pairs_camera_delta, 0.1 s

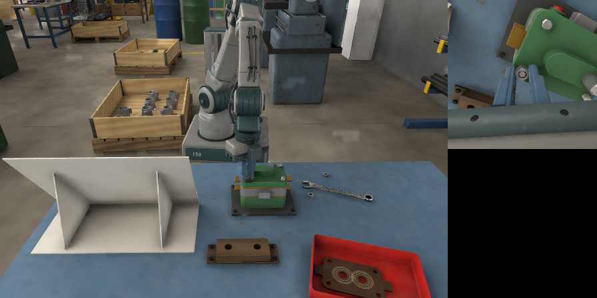R 64 76 887, 1 86 50, 87 -26 42, 16. Base. Camera 635, -1 -86 -51

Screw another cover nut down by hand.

position x=-1 y=-1 z=+0 rotation rx=-0.3 ry=-0.2 rz=+0.3 grip=+15 | base forward=+0 left=+0 turn_left=+0.0
